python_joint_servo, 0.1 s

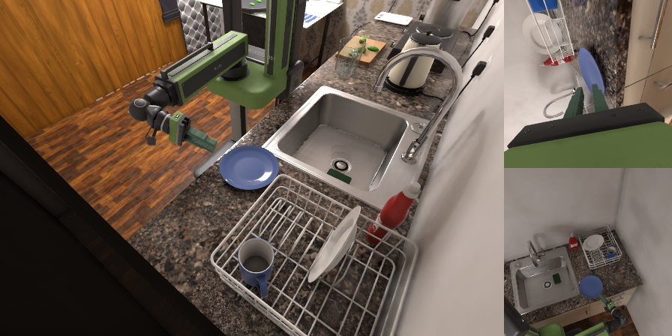R joints -5 3 69 -102 -1, 499 274 984, -28 90 -34, 4 -34 -94, 21. Torso joints 572. Camera 901 735 1558, -53 -39 -76, -59 81 -1
arm.servo_j([-0.086, 0.003, 1.213, -1.777, -0.015])
arm.gripper.move(0.021)
torso.move(0.572)

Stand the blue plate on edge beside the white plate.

arm.servo_j([-0.083, 0.003, 1.229, -1.781, -0.013])
torso.move(0.546)
